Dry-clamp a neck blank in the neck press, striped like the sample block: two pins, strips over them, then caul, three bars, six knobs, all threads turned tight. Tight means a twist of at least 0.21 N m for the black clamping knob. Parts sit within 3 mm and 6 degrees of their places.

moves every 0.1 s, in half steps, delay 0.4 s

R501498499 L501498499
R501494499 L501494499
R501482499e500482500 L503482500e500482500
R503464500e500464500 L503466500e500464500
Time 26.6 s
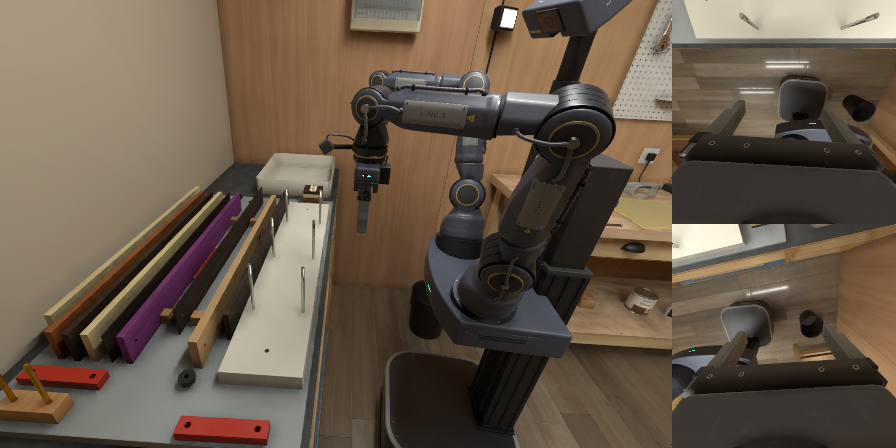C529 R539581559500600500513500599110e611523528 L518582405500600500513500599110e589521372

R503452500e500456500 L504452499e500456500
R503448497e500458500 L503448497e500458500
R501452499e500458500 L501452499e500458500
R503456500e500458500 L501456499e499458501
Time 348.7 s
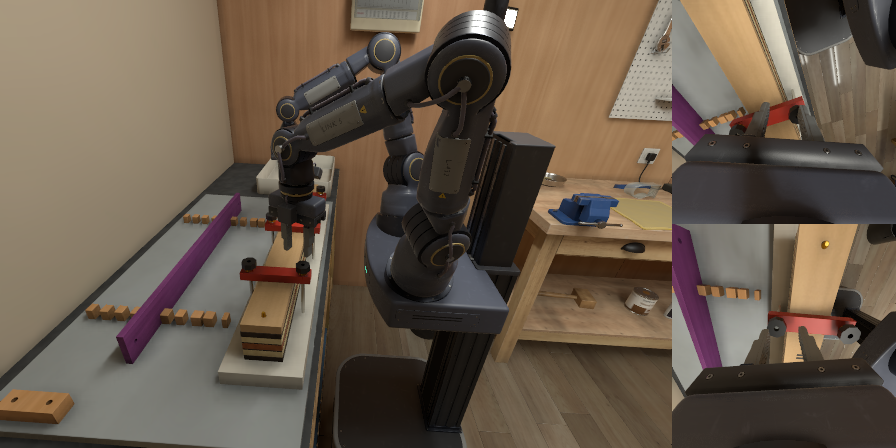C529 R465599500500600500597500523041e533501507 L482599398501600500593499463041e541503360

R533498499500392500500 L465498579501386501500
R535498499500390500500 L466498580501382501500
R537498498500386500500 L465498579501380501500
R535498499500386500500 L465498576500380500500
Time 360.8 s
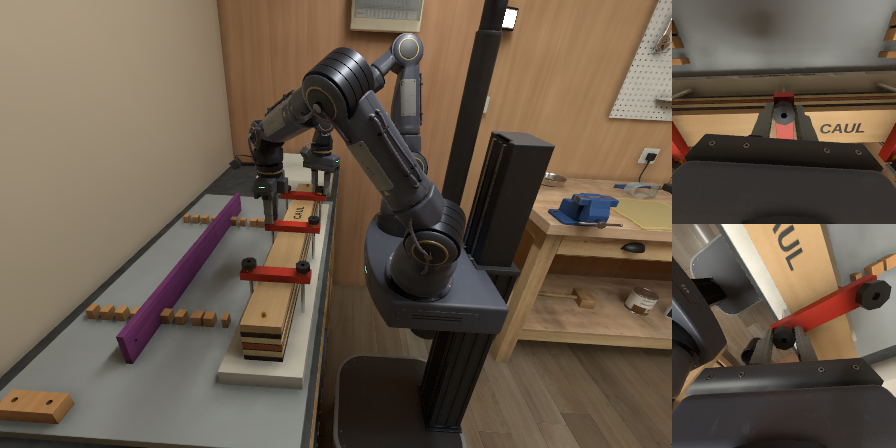C529 R491606499500600500422500563031e551500519 L460606445500600501537500593030e500516385

R504500499499620499500 L504498499499620501500e475528480
R504500499500620500500 L504498499500618500500
R504500499500618500500 L503498500500616500500
R504500499500620500500 L503498500500620500500
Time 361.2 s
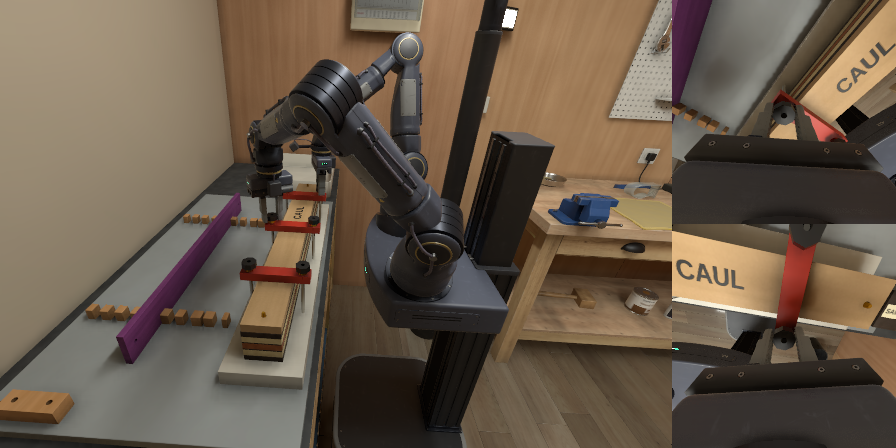C529 R491606499500600500489500599031e551500519 L460606445500600501592500540030e497519382

R504500499500620500500 L503498500500622500500
R504500499499618501500 L503498500500618500500e479534484
R503500497499618501500e499498490 L503498500500618500500
R503500497500622500500 L503498500500620500500
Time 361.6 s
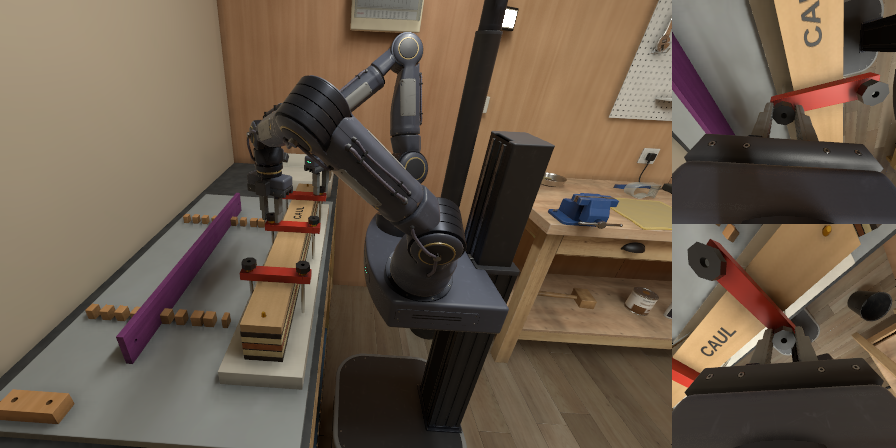C529 R491606499500600500571500571031e551500518 L460606445500600500588500453030e492524378

R503500497500620500500 L503498500499620499500
R501500499500616500500 L503498500499618499500e482534490
R501500499500596500510 L503498500500596500511
R501500499500550500500 L503498500500548500500
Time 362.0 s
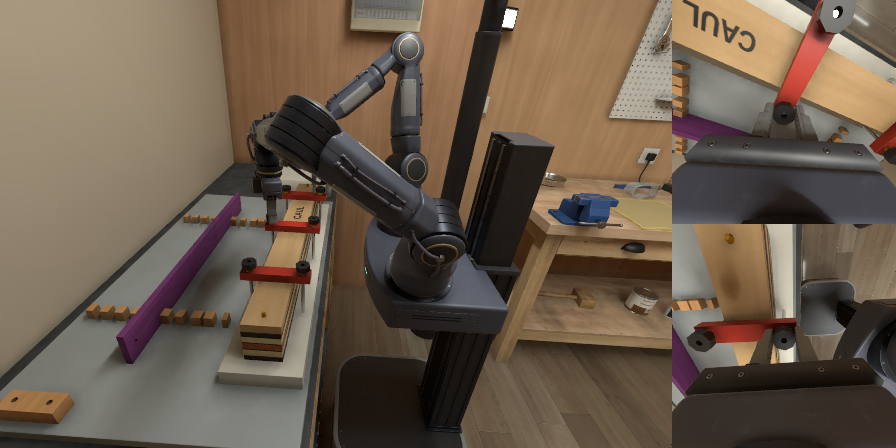C529 R491606499500600500597500476031e551500517 L460606445500600500506500400030e487532373

hold
hold
L501500499500500500500
hold
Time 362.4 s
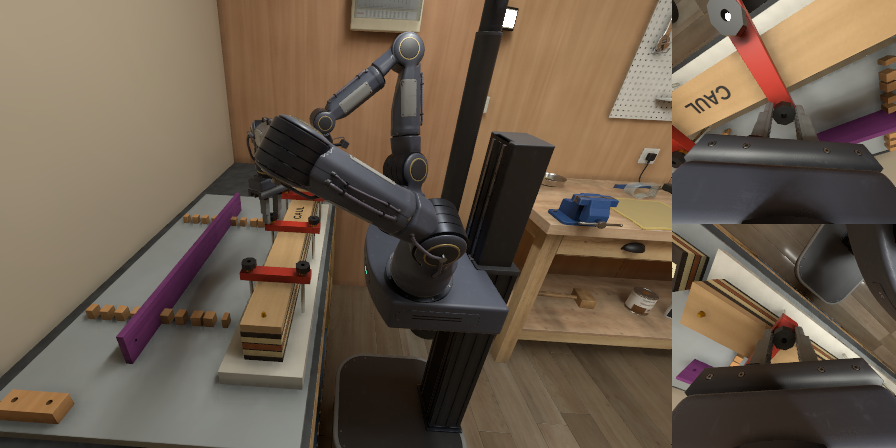C529 R491606499500600500558500419031e551500516 L460606445500600500439500421030e485537372

R501498499500478500500 L503500497500478500500
R501498499500430500500 L503500497500430500500
R503498500500396500500 L503498500500396500500e513476510
R503498500499382501500 L501498501500382500500
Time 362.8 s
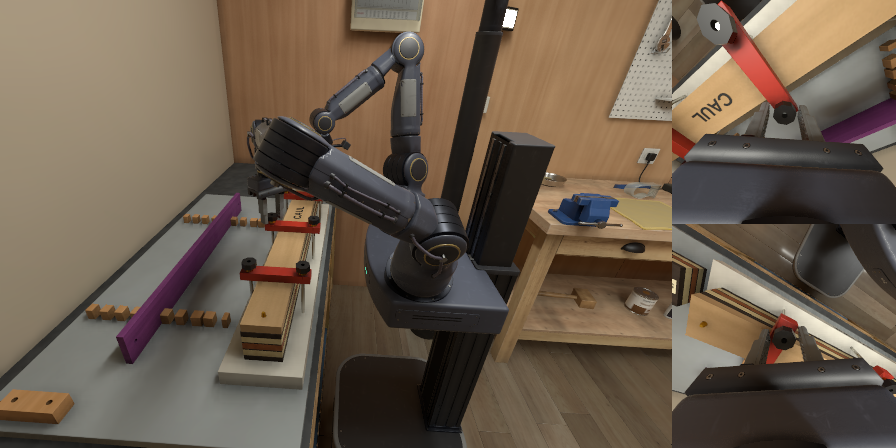C529 R491606499500600500553500415041e551500516 L460606445500600500434500425041e484537372

R503498500499382501500 L501498499500382500500
R501498499500380500500 L501498499500380500500
R501500499501380501500 L503498500500380500500e515476513
R501500499500380500500 L503498500500380500500
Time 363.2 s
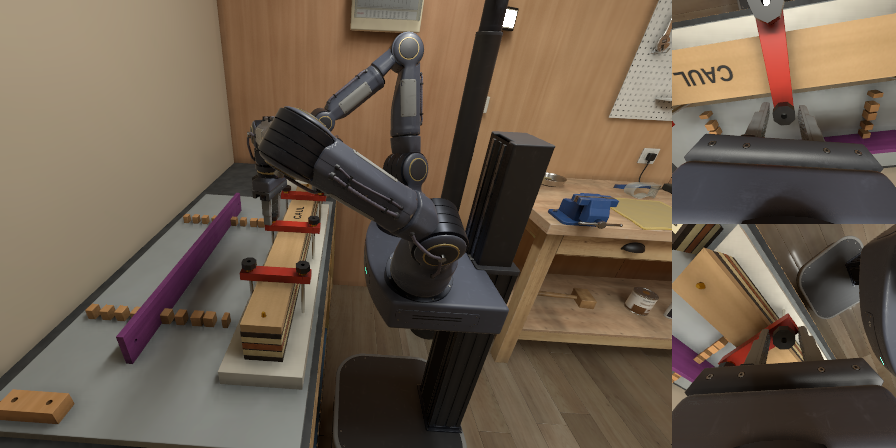C529 R491606499500600500590500456041e550500517 L460606445500600500484500401041e486534373

R503498500500382500500 L501498499500384500500
R503498500500382500500 L501498499500382500500
R501498499500384500500 L503498500499382501500
R501498499500382500500 L503498500499382501500e517480517
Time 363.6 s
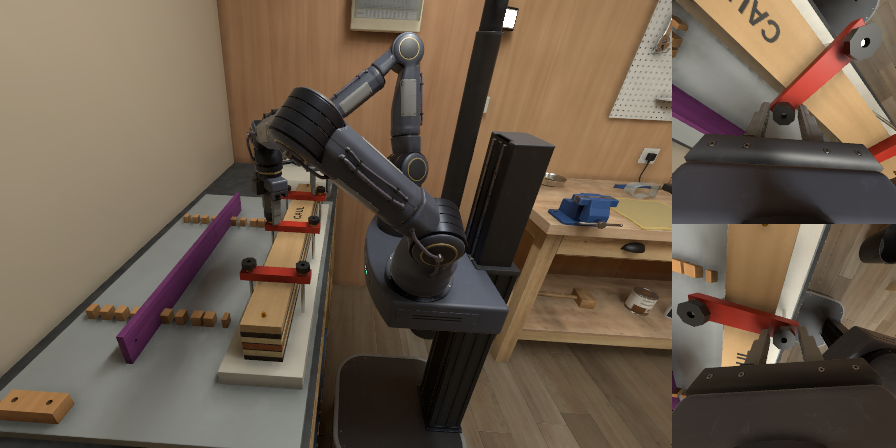C529 R491606499500600500584500554041e551500518 L460606445501600500576499435041e491526377

R501500499500380500500 L501498499501382501500
R503500497500380500500 L501500499501382501500
R503498500500380500500 L503498500500380500500
R503498500500384500500 L504498499500384500500
